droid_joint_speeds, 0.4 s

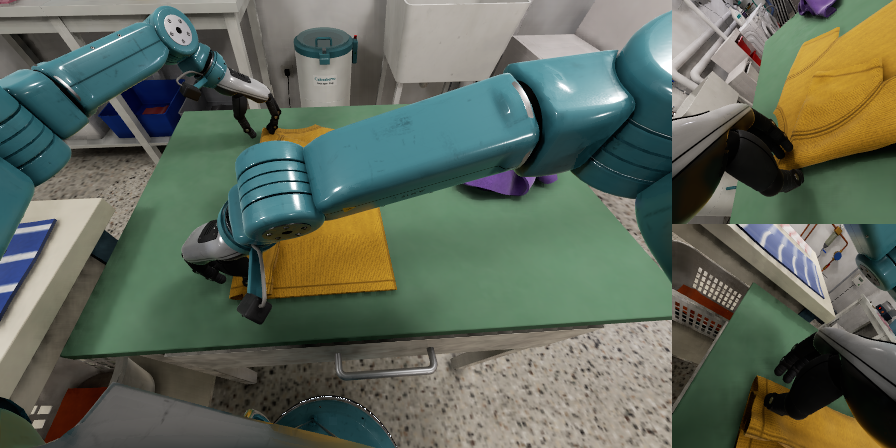R joints 116 -8 -102 104 -103 42 -146, 330 196 848, 0 0 -100, 5 100 0, 26, tips 15 26 124, 21 67 126, 4 68 125. L joints 98 42 -79 56 107 -64 -44, 686 291 848, 0 0 -100, -62 79 0, 27, tips 15 -26 124, 21 -68 125, 4 -68 125. Torso joints 166. Base. Head 12 54. Camera 204 15 1207, 57 12 -81, 20 -98 0

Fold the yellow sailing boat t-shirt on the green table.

[-0.02, -0.01, -0.02, 0.00, -0.04, -0.01, 0.02, 0.72, 0.000, 0.000, 0.000, 0.000, 0.000, 0.000, 0.000, 0.000, 0.000, -0.03, 0.00, 0.00, 0.00, 0.00, 0.02, -0.01, 0.72, 0.000, 0.000, 0.000, 0.000, 0.000, 0.000, 0.000, 0.000, 0.000, 0.000, 0.000, 0.000, 0.000, 0.00, 0.00]
